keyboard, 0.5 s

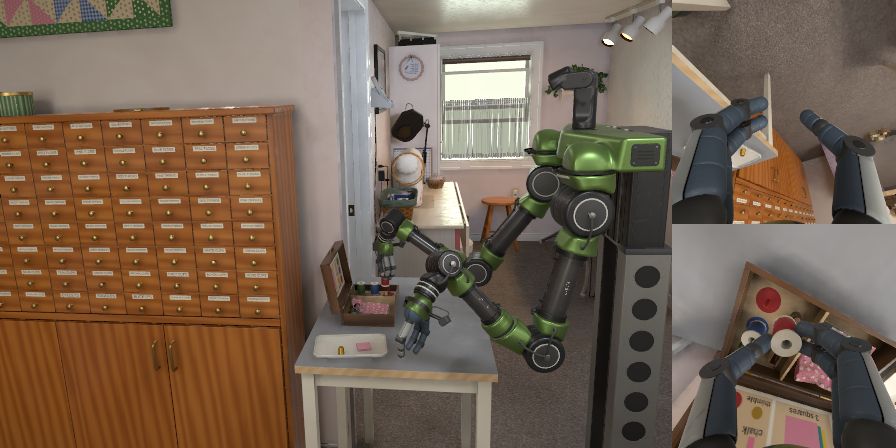R 159 683 2016, 0 100 0, 38 0 -93, 23, tips 0 -19 145, 12 21 146, -12 19 147. L 157 644 1306, -25 97 4, -63 -13 -77, 35, tips 0 27 145, 12 -25 146, -12 -25 147. Base. Camera 1595, -1 23 97, 100 4 0

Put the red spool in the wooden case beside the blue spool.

R> d8 f1 w15 e1 x15
